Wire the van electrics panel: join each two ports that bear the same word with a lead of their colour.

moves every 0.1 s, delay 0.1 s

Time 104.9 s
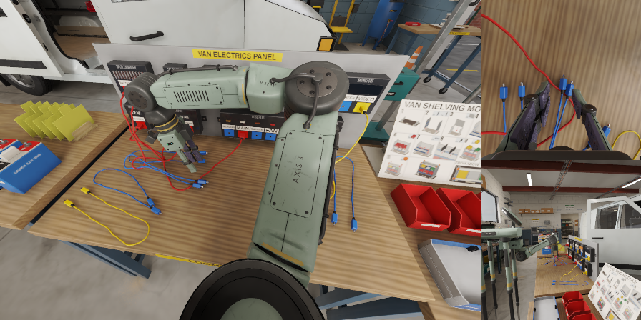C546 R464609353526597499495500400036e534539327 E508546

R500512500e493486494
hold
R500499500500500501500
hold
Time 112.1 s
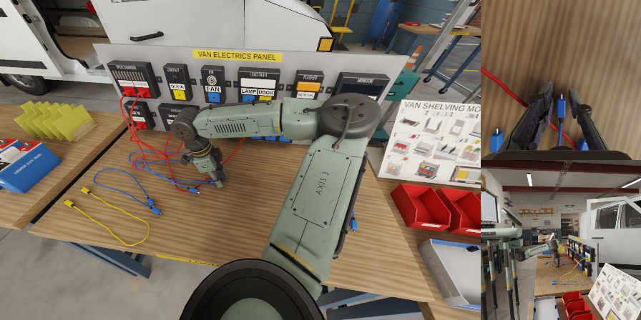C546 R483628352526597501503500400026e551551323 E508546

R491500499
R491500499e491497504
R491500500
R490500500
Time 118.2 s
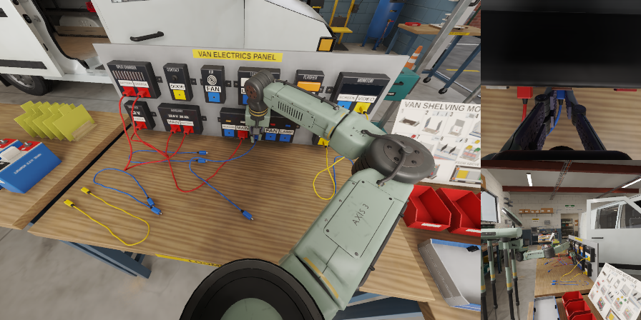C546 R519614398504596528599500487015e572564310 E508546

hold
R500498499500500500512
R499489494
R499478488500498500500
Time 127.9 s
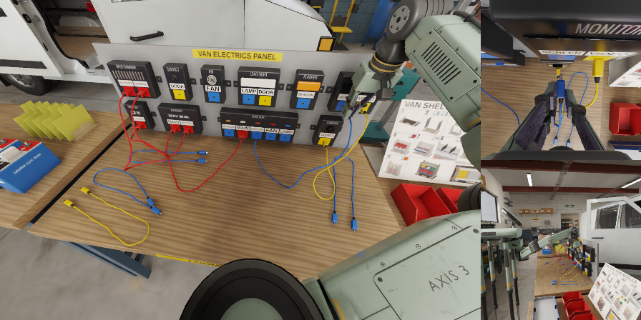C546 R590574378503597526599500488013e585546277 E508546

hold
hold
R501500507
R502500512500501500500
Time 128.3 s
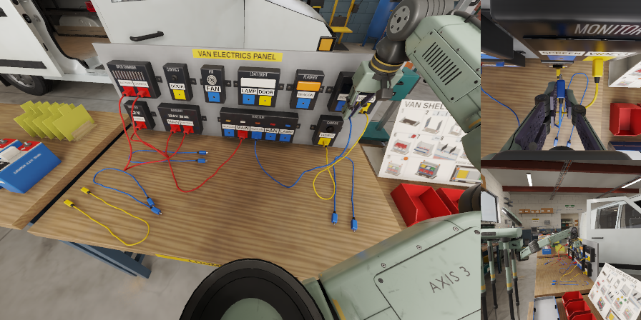C546 R590574378503596526599500487013e585546277 E508546

R501501513
R501500511
R501500509e496497507
R501500507
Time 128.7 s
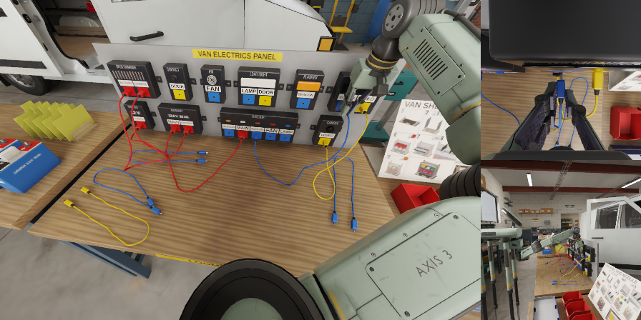C546 R590574383503597526599500486013e583546282 E508546

R501499506501500499500
R501500507
R501500507502500500500
R501500508
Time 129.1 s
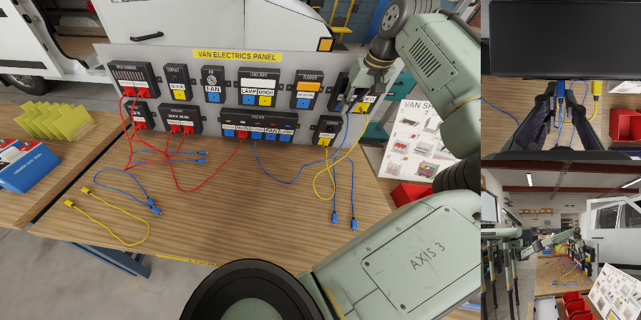C546 R591574386504597526599500486013e582546285 E508546

R501500510
R501500510503500499500
R501500509503500499500
hold
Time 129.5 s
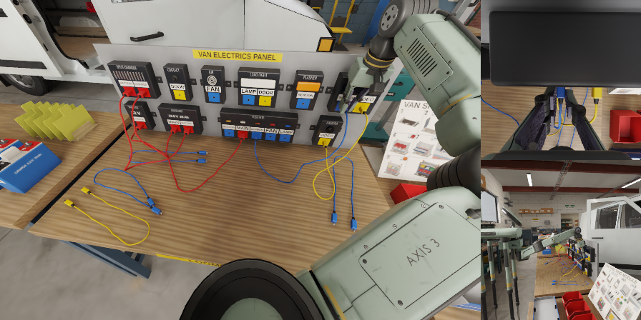C546 R591575387503596526599500486013e582546287 E508546

hold
R501500504502500499500
R500500501501500500511
R500500500
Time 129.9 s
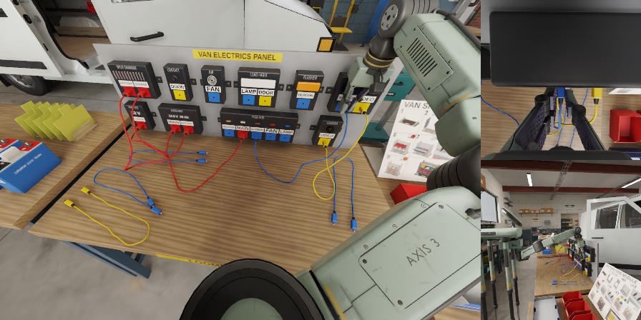C546 R591574387504597526599500486013e582546286 E508546

hold
hold
R500498499500500499513
R499489495
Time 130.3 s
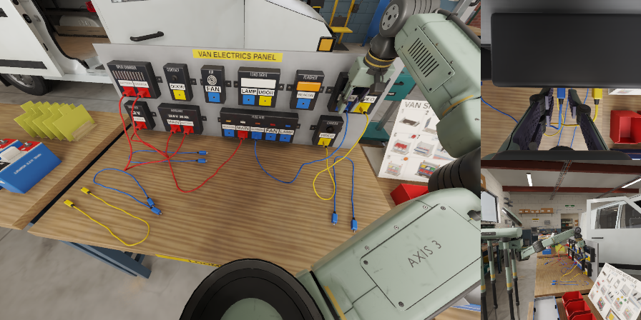C546 R591574387503596527599500486025e582546286 E508546

R498479489500499500500
R497475477501493500500e503489480
R496479466502485500500e509493468
R495491460501476500500e514504464
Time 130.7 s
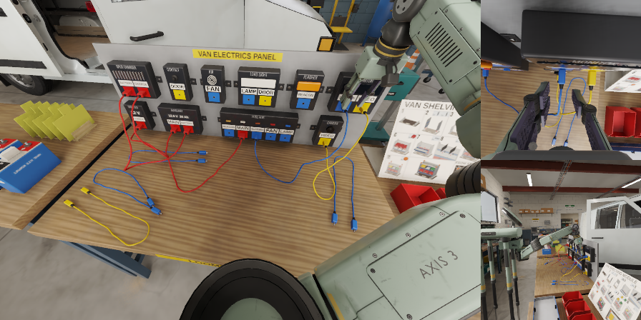C546 R590566379502596528600499493036e582543281 E508546

R494505460499468500500e515514468
R494514463498464501500e514520474
R494517467498464501500e512522482
R495518469498462500500e511523486
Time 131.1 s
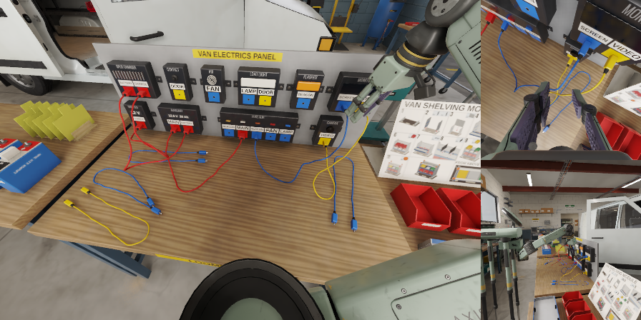C546 R587568363490596525592499540036e588547267 E508546

R495519472499462500500e507514485
R495519474499462501500e504508485
R495518475499463500500e502502487
R495518475499462500500e501500488
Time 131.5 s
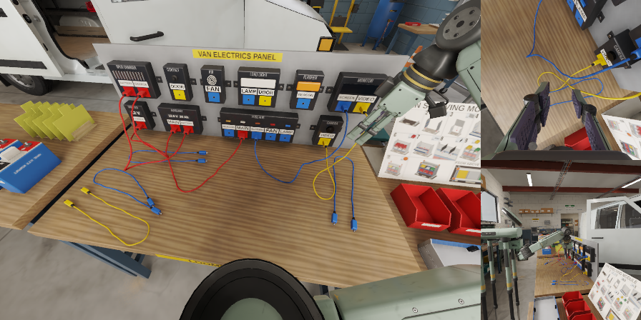C546 R585576351478596515556500583036e591554260 E508546

R495517475499463500500e500498489
R494517476500462500500e499495488
R494517475500462500500e500498490
R494517475499463500500e499497490
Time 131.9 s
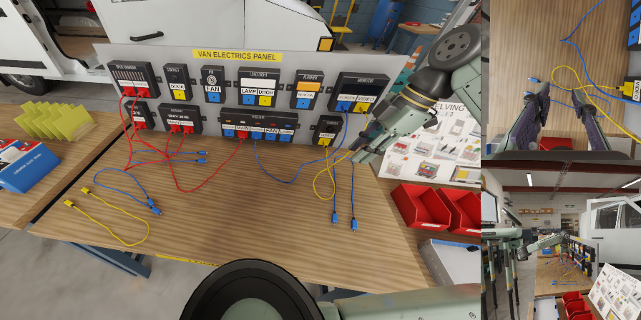C546 R583584340474597501502499600036e592553254 E508546

R495519475499462500500e499497489
R494520476500463501500e498494488
R494523475500463501500e500500489
R494528476500463500500e499499488
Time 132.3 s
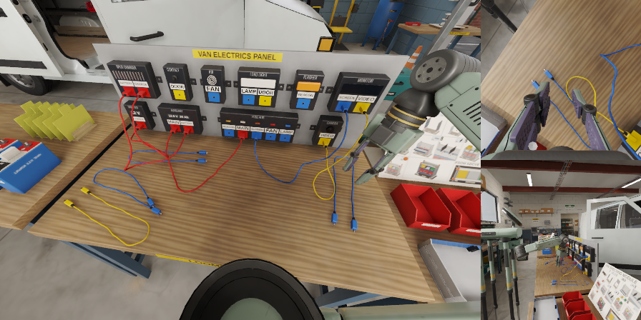C546 R580593329478597487448500585036e591552249 E508546

R494531480500465500500e501505490
R495534485500468500500e504514495
R497535490500473500500e503511497
R499530496500483500500e500500499
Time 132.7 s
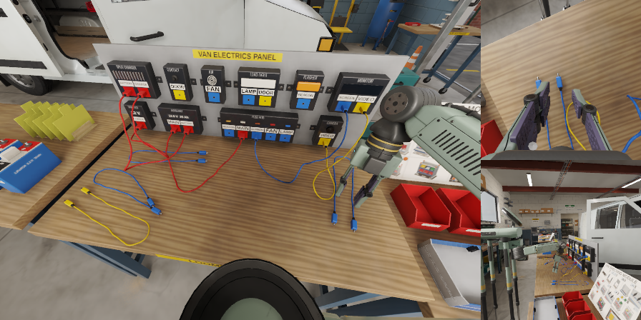C546 R578605321486597478416500554036e592555245 E508546

R499524499500491500500e500499501
R500512500
R500504500500499500500
hold
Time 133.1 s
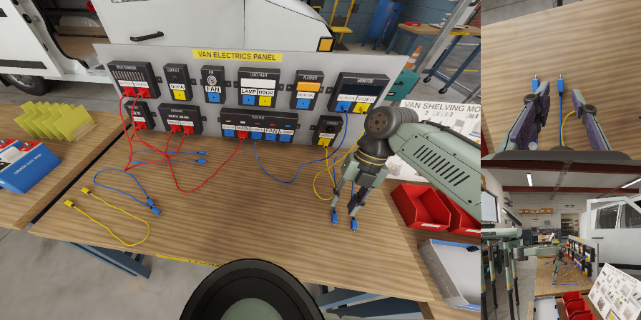C546 R578615320490596476408500538036e592556245 E508546

hold
hold
R501508500500500500491
R501516500
R500520500
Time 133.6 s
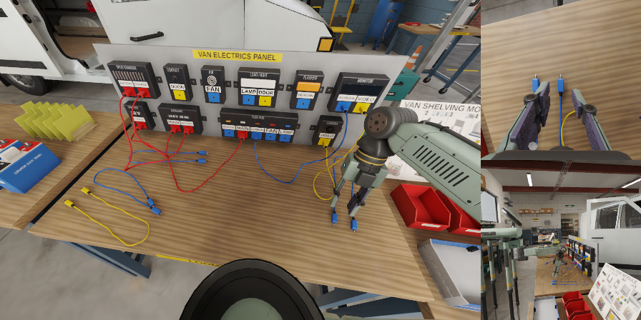C546 R578616320490597476408500538036e593557245 E508546

R501521500e502509500
R501518500e501505500
R500514500e501505500
R500509500
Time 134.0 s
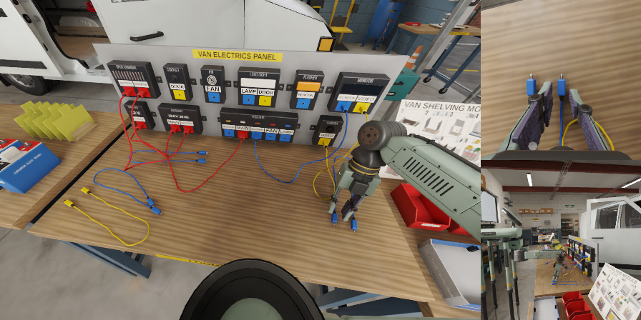C546 R578625320490596476408500538027e593560245 E508546

R500505500
R500503500
hold
hold
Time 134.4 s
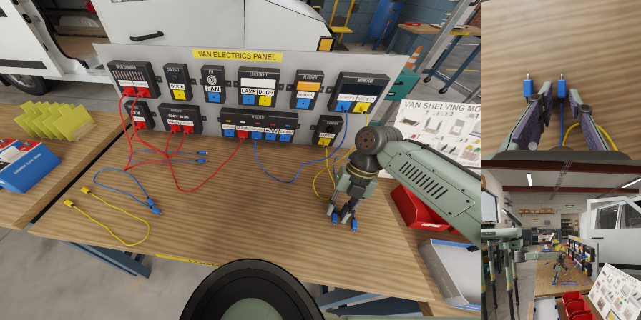C546 R578628320490596476408500538027e594562245 E508546

R500500500500501500473
hold
hold
hold
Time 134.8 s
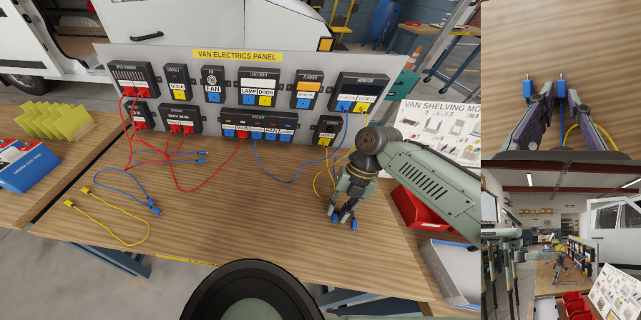C546 R578628320490596476408500539020e594562245 E508546

hold
hold
hold
hold
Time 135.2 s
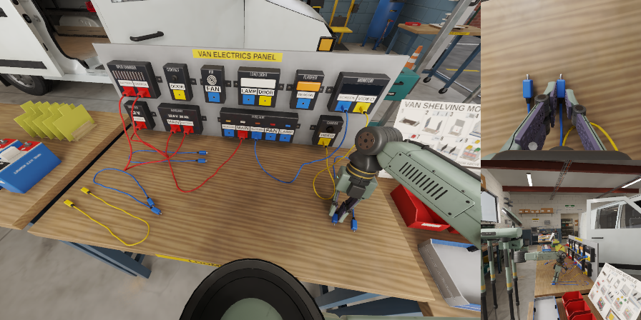C546 R578628320490596476408500539013e594562245 E508546

hold
hold
R500488500500501500500
R498475500500504500500
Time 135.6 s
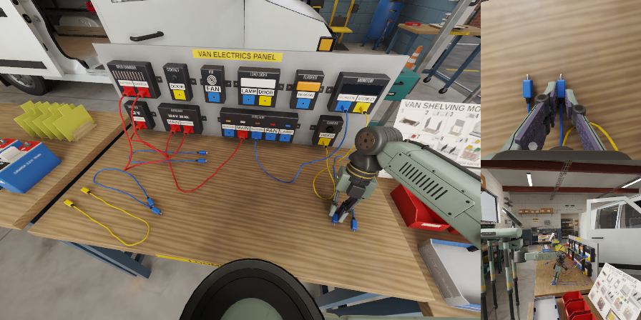C546 R578627320490596476408500539013e594562245 E508546

R492467501500514500500e495480497
R485466502500523500500
R476470504500529500500
R469478506500533500500e493480496
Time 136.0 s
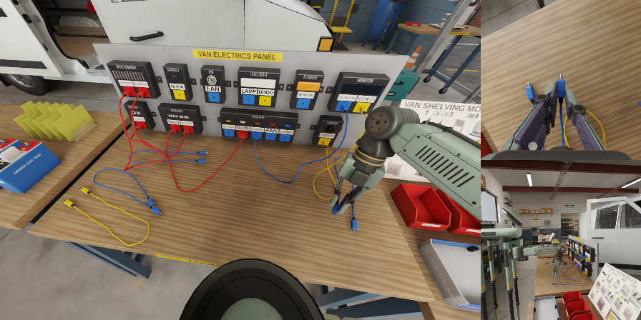C546 R573613321485597480421500561013e592555244 E508546

R467484508500536500500
R469488510500536501500e499498496
R473491516500536501500e503507501
R477493521500536501500e503507506
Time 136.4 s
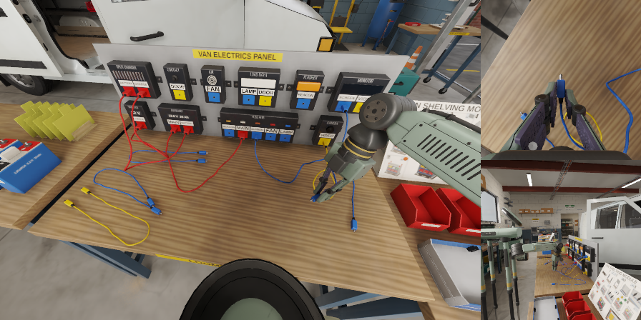C546 R559606325476597490463500593013e590549242 E508546

R481494524500537500500e502503508
R485495526500537500500e502503510
R488495529501537500500e501501512
R490496530501537500500e501501512
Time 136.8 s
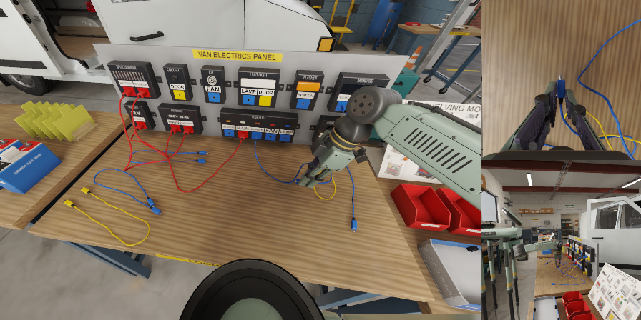C546 R551604336475597504518501598013e591550246 E508546

R492497530500538500500e500498516
R494498531500538500500e499498519
R494499532500537500500e499499522
R494500533501537500500e498500526
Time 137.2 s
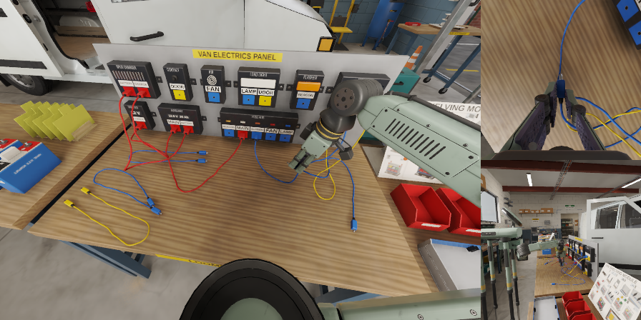C546 R548603349481597517567500574013e591550253 E508546

R495501535501537500500e498503530
R496503537501537500500e495500534
R498507539500536500500e494503538
R501510539500534499500e492503539
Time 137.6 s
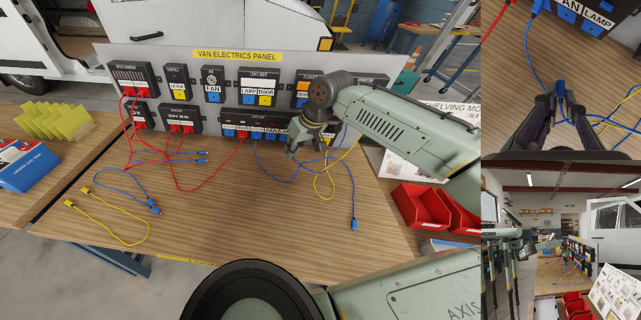C546 R546603363491597524594500534013e589550266 E508546

R503515539501530499500e489499537
R504519535501525500500e488498533
R503520525501514500500
R503518516
